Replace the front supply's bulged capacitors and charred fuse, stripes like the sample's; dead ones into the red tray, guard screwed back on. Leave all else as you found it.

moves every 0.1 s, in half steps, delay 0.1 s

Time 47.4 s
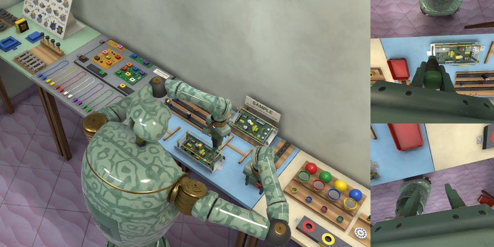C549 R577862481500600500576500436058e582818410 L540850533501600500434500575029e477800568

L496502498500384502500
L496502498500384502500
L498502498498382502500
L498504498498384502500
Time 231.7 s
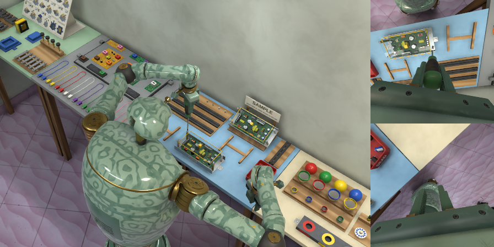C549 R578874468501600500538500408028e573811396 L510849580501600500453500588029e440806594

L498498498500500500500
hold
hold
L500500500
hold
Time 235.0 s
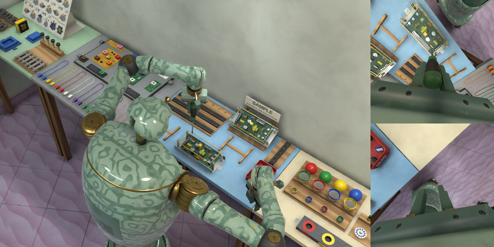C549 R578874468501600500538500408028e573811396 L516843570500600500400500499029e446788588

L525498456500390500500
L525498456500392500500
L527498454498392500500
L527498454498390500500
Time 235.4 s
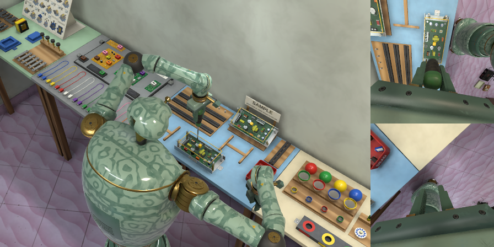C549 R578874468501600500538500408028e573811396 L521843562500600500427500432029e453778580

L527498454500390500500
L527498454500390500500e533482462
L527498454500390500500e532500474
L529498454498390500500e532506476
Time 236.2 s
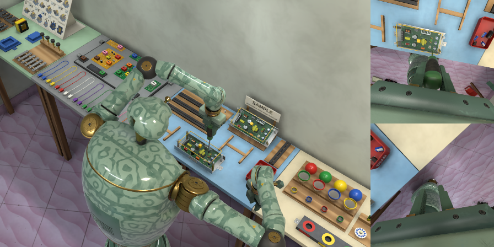C549 R578874468501600500538500408028e573811396 L534843541500600500575500434029e468772564

L522506468500390498500e524504474
L516510477498390500500
L509512487498390500500
L502514496500398500500e503464454
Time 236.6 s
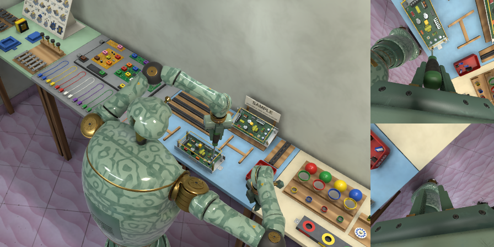C549 R578874468501600500538500408028e573811396 L540844533500600500598500522029e473773557

L500508502500438500500e501470462
L500500502500480498500e501486484
hold
L498498500500500500500
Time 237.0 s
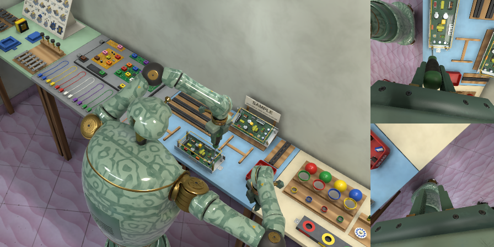C549 R578874468501600500538500408028e573811396 L540846533500600499576500565029e473768550

hold
hold
L500502498
L500506498
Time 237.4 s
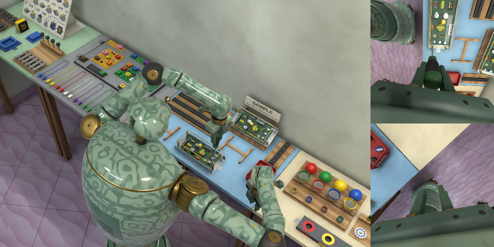C549 R578874468501600500538500408028e573811396 L540846533500600499576500565029e473767550

L500508498
L500508498
L498510500
L498510500
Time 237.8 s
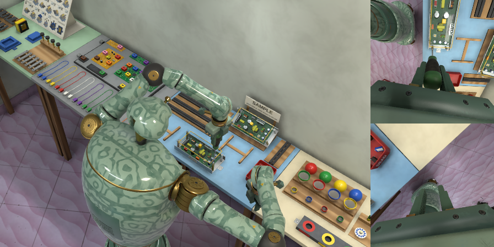C549 R578874468501600500538500408028e573811396 L540848532500600499576500565029e474768550

hold
L500502498
hold
hold
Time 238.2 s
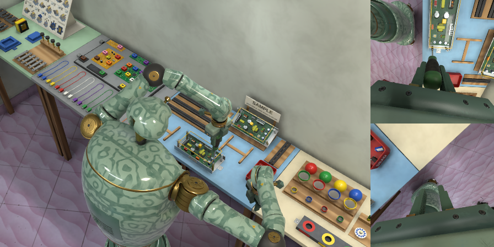C549 R578874468501600500538500408028e573811396 L540849532500600500576500565029e474769550

L498502498500550500500e498528534
L498502498500600500500
L496502500498616500500
L496500500500616500500
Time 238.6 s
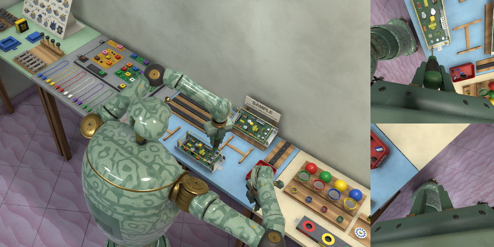C549 R578875468501600500538500408028e573811396 L540850532500600500597500523029e475774556

L496500498500618500500
L498500500500618500500
L498500500498618500500
L498500500498618500500
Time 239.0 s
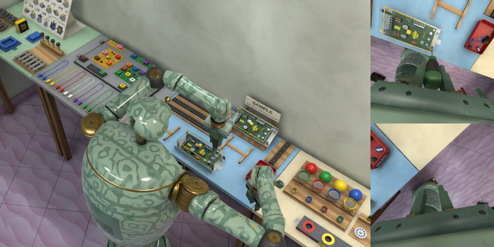C549 R578874468501600500538500408028e573811396 L540850532500600500578500438029e475783563

L498500500500616500500
L498500500500616500500
L498500500498618500500
L498500500498618500500
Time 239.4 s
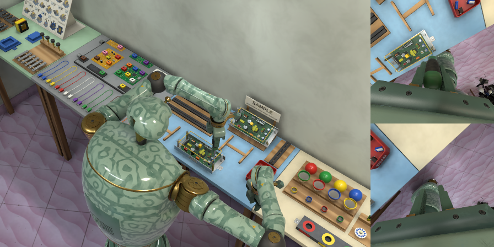C549 R578874468501600500538500408028e573811396 L540850533501600500500500400029e476793567

L498500500500618500500
L500500500500618500500
L500500500500616500500
L500500500500618500500
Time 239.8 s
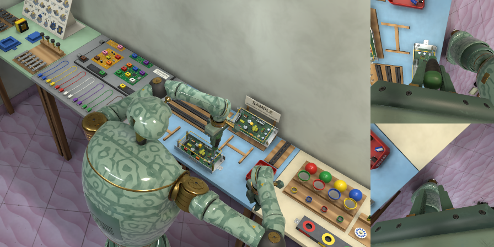C549 R578874468501600500538500408028e573811396 L540850533500600500422500438029e477803569

L500498498500616500500
L500498498500618500500
L500500498500618500500
L500500498500618500500
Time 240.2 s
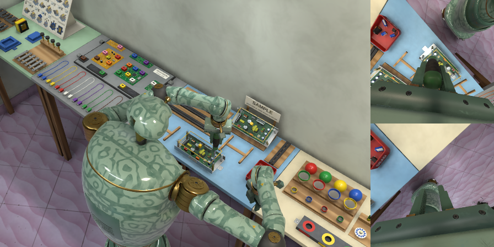C549 R578874468501600500538500408028e573811396 L540850533500600500402500522029e479812567

L500500498500618500500e502516496
L500502498500616500500e502502498
L500500496500616500500e500498500
L500502496500616500500e502500498
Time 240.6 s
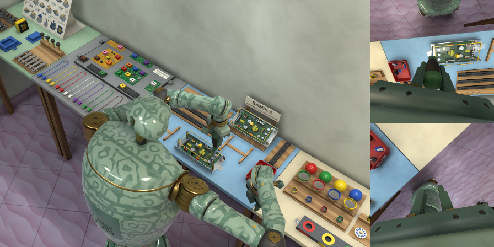C549 R578874468501600500538500408028e573811396 L540850533501600500456500590029e479816566

L500502496500618500500e500500500
L498502496500618500500e500504500
L498500498500616500500e500500500
L498498498500610500500e500502500
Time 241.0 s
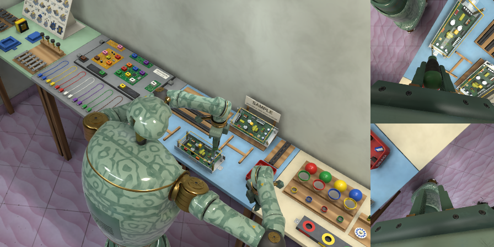C549 R578874468501600500538500408028e573811396 L540850533501600500543499591029e480816566

L498490498498570500500
L498484498498516500500
L500484500500454500500
L500492500500406502500
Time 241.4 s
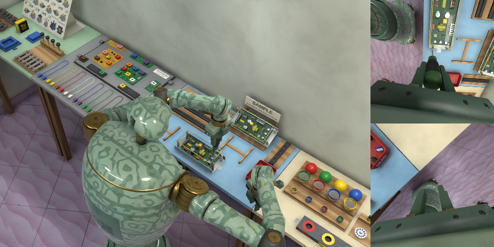C549 R578874468501600500538500408028e573811396 L540848532500600499571500570029e480815566

L500496502500384502500
L500498504500382500500
L498498504500382500500e490468507
L498498502500384500500
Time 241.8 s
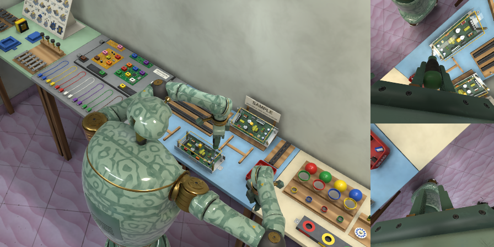C549 R578874468501600500538500408028e573811396 L540848533500600500492500600029e478805567

L498498500500384500500
L498498500500382500500
L496498502498384500500
L496498502498382500500
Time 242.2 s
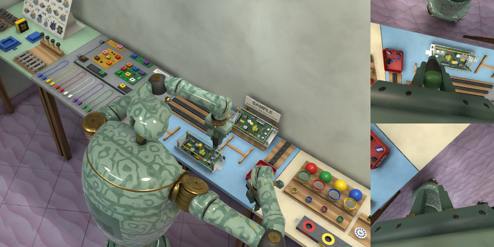C549 R578874468501600500538500408028e573811396 L540848533500600500417500556029e477797567

L496498500500384502500
L498498498500384502500
L498498498500384500500
L496498500500384500500
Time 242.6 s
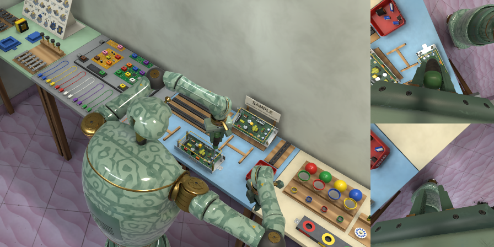C549 R578874468501600500538500408028e573811396 L540848533500600500402500481029e475787565

L496498500498382500500
L498498498498382500500e497468482
L498498496500382502500e499486490
L498498496500384502500e502498496
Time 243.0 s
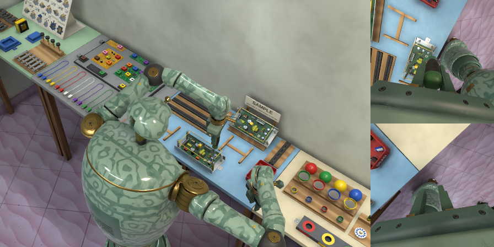C549 R578874468501600500538500408028e573811396 L539847533500600500464500407029e474778562

L500500498500384500500e500504502
L500498498498384500500e500500500
L500498498498384500500e500500500
L500498498500382500500e502502500
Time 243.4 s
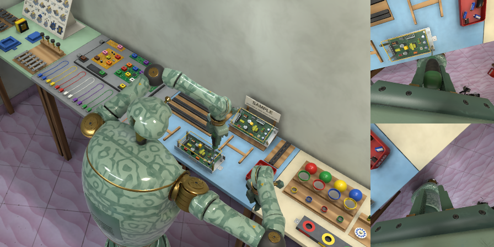C549 R578875468501600500538500408028e573811396 L539847532500600499549499413029e474778561

L502498498500382500500e502500498
L502500498500382500500e501492492
L500500498500384500500
L500500500500384500500
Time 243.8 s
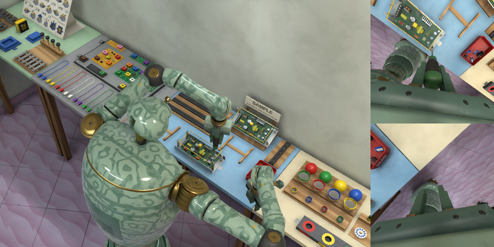C549 R578874468501600500538500408028e573811396 L540848532500600500599500485029e474778560

L500500500500382500500
L502500502498392500500e499462458
L500502502500432500500
hold
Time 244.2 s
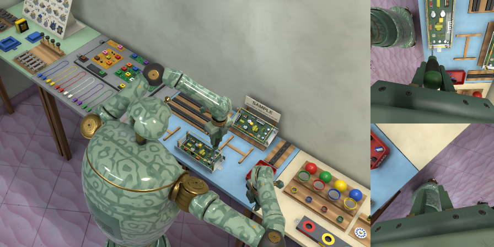C549 R578875468501600500538500408028e573811396 L540848532500600499579500562029e474770552

L498500500500496500500
hold
hold
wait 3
L500500500
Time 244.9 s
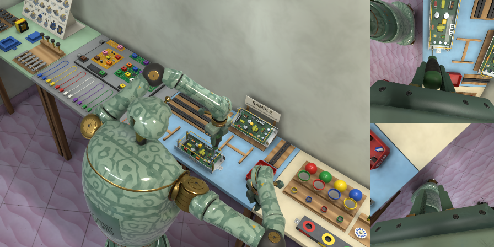C549 R578874468501600500538500408028e573811396 L540848532500600500576500565029e474769551

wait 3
L498504500
L498510500
hold
hold
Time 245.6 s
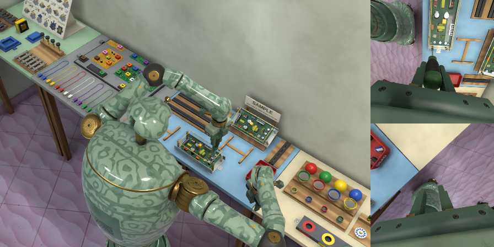C549 R578874468501600500538500408028e573811396 L540850532500600499576500565029e474769551

L498502498502550500500e502526528
L496502498502600500500
L496502500500618500500
L496502500498618502500
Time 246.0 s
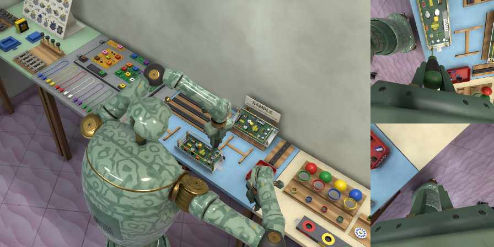C549 R578875468501600500538500408028e573811396 L540850532501600501594499533029e474773556

L498502500500618502500
L496502500500618502500
L496502502498618500500
L496502502498618502500
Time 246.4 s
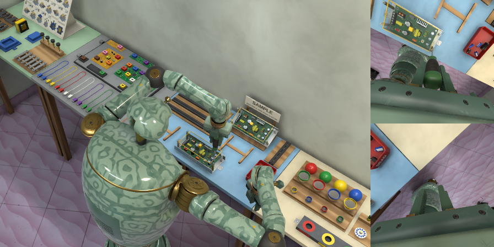C549 R578874468501600500538500408028e573811396 L540850532501600501585500447029e475783563

L498502500500618502500
L498502500500620502500
L498502502500620500500
L498502502500616500500
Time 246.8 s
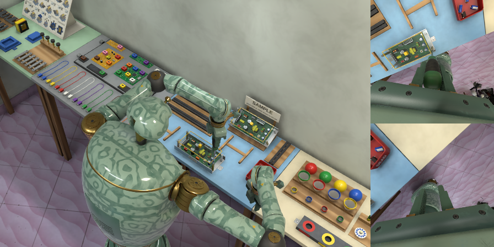C549 R578874468501600500538500408028e573811396 L540850533501600500511500401029e476794567

L498502502500618500500
L500502500500616500500
L500502500502618500500
L500502500502618500500
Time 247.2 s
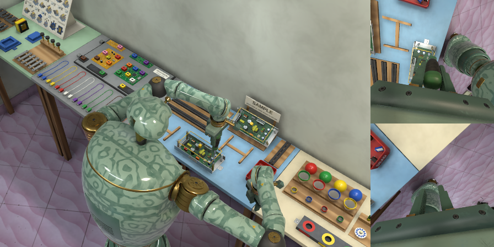C549 R578874468501600500538500408028e573811396 L540850533501600500430500429029e477803569

L500502500500618500500
L500502500500618500500
L502502498500618500500
L502502498500618500500
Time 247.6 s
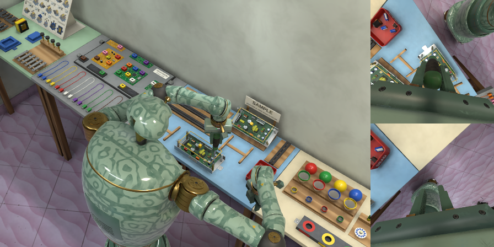C549 R578874468501600500538500408028e573811396 L540850533500600500401500511029e478812568

L500502496500616498500e504520494
L500502496500616498500e500504500
L500502496500618500500e498502500
L500502496500616500500e500502500
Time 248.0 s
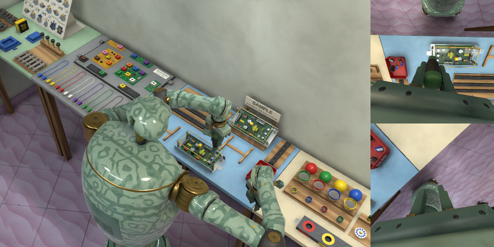C549 R577874468501600500538500408028e573811396 L540850533501600500447500585029e479816566

L500504496500618500500e500504500
L498504496500618500500e500502500
L498504496500618500500e498506500
L498502496500610500500e498506500
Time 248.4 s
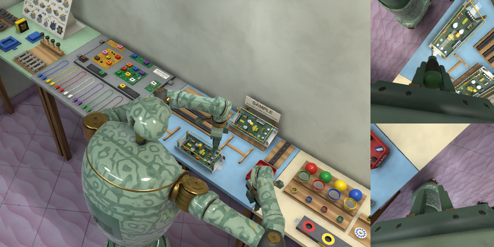C549 R577874468501600500538500408028e573811396 L540850533501600500532499595029e480816566

L498494498500568500500
L498488498498516500500
L500486498498454500500
L500490500500406502500
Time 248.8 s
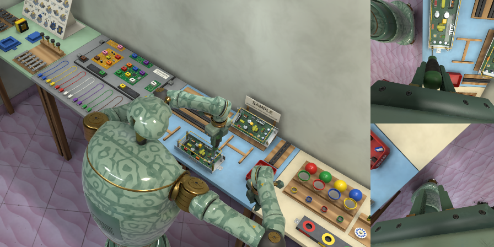C549 R578875468501600500538500408028e573811396 L540849532500600500574500567029e480816566

L500494502500386502500
L500498504500382500500
L498498502500384500500e490468507
L498498502500384500500
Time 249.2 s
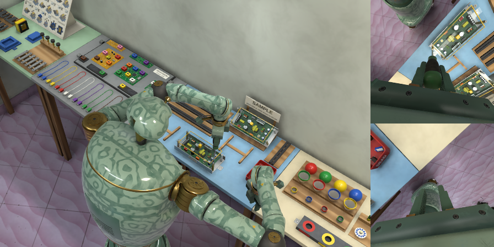C549 R578874468501600500538500408028e573811396 L540848533500600500503500600029e478806567

L498498502500382500500
L498498502500384500500
L498498502498384500500
L496498500498382500500
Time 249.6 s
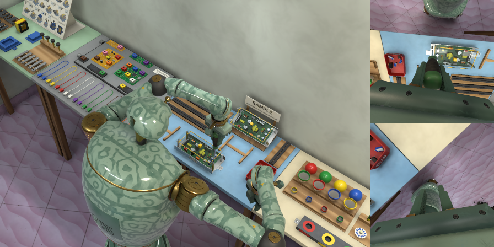C549 R578874468501600500538500408028e573811396 L540848533500600500424500566029e477797568

L496498500500382502500
L496498500500384502500
L498498498500384500500
L496500498500384500500e493452480
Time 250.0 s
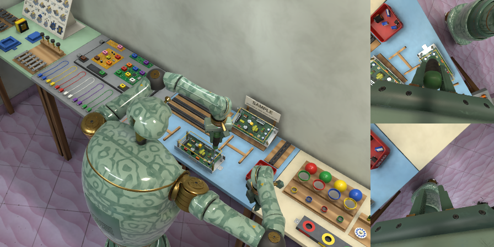C549 R578874468501600500538500408028e573811396 L540848533500600500402500482029e475788566

L496498498498382500500
L498498498498382500500e499470482
L498498498500382502500e499490492
L498498498500384502500e500496496
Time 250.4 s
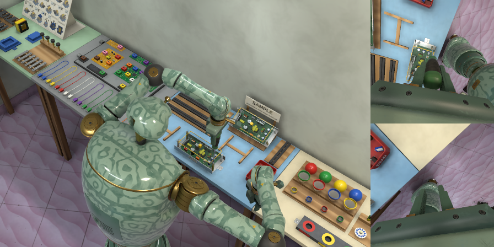C549 R578874468501600500538500408028e573811396 L539848533501600500444500417029e474779561

L500498498500384500500e500498498
L500498496500384500500e500498498
L500498496498382500500e500500500
L500500498498382500500e500502502
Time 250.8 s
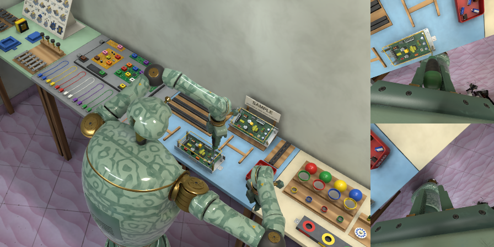C549 R578874468501600500538500408028e573811396 L539848533500600500539500408029e474778561

L500500500500384500500e498504504
L500498498500382500500e502494494
L502500498500384500500
L502500500500384500500
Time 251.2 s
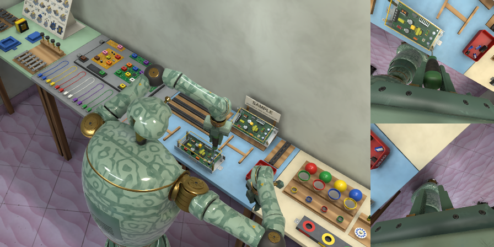C549 R578875468501600500538500408028e573811396 L539848532500600500596500474029e474778560

L502500500500384500500
L502500502500390500500e501464458
L500500502500432500500
L500500500500478500500
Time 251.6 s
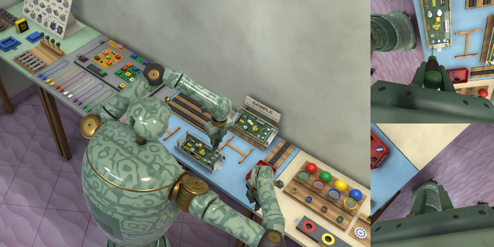C549 R578874468501600500538500408028e573811396 L540849532500600500582500557029e474770552

hold
L498500500
hold
hold
L498504498
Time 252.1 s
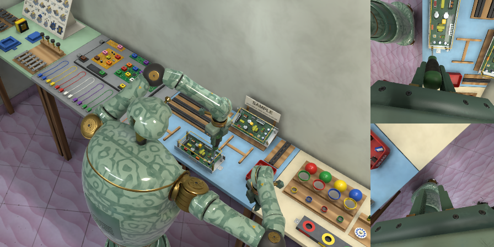C549 R578874468501600500538500408028e573811396 L540849532500600500576500565029e474769551

L500510498
hold
L498504500
hold
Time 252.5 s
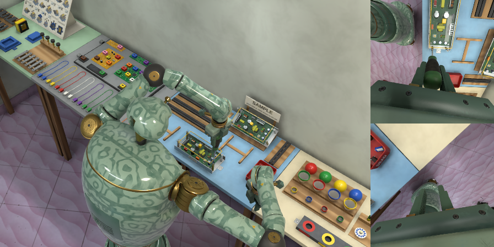C549 R578874468501600500538500408028e573811396 L540850532500600500576500565029e475770551

hold
L498504498500550500500e500524528
L496504498500600500500
L496504500498616500500
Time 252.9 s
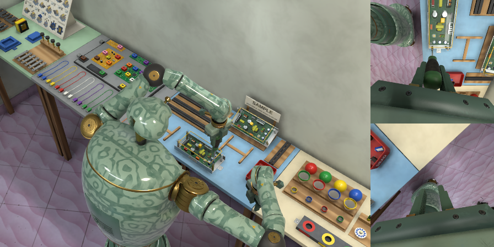C549 R578874468501600500538500408028e573811396 L540850532501600501585499553029e475771553

L496504500498618500500
L496504500500618500500
L496504500500620502500
L498504500500620502500
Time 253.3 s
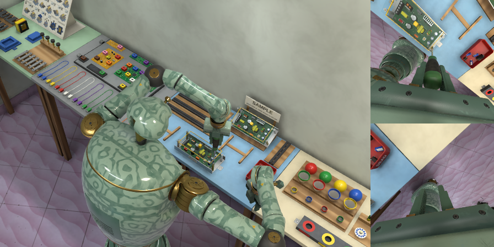C549 R578874468501600500538500408028e573811396 L540850532501600500598499479029e475781562

L498504500500620500500
L496504502498620500500
L498504502498618500500
L498504502500620500500
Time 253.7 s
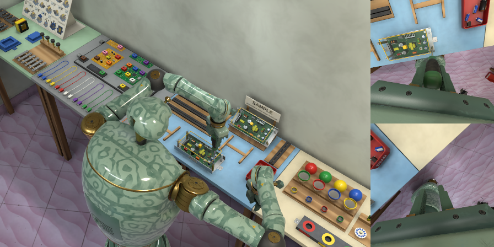C549 R578874468501600500538500408028e573811396 L539850533501600500534500406029e475791567

L498504500500620500500
L500504500500618500500
L500504500500618500500
L500504500500620500500
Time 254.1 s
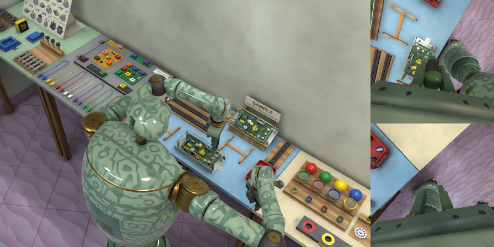C549 R578874468501600500538500408028e573811396 L539850533501600500448501415029e476801569

L500502500500620500500
L502502500500618500500
L502502500498620500500
L500502500498618500500
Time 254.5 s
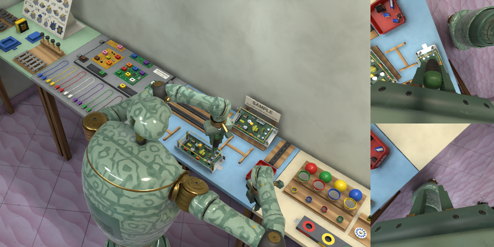C549 R578874468501600500538500408028e573811396 L540850533500600501401500488029e478809568

L500502498500618498500
L500502498500618500500e503524492
L502502498500618500500e502510496
L500504498500618500500e502504498
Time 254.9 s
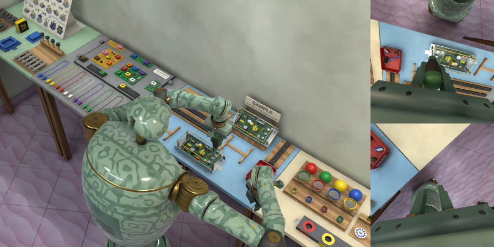C549 R578874468501600500538500408028e573811396 L540850533500600500429500570029e479816566

L500504496500618500500e500502500
L500504496500618500500e500502500
L500504496500616500500e498504500
L498504498500618500500e500506500
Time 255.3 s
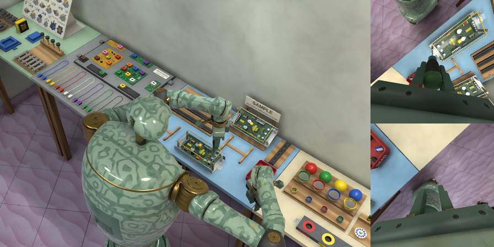C549 R577874468501600500538500408028e573811396 L540851533500600500511500599029e480816566

L498502498500610500500e498504500
L498494498500568500500
L498488498500514500500
L500486500500454500500
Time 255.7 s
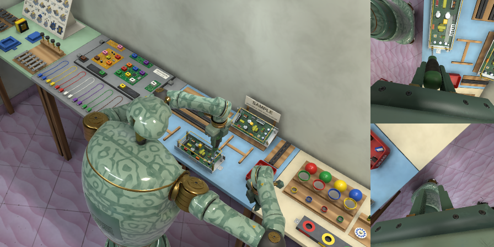C549 R578874468501600500538500408028e573811396 L540850533500600500575500566029e480817566

L500490502500406500500
L500494502498386500500
L500498502498384500500
L500498504500384500500e494464504
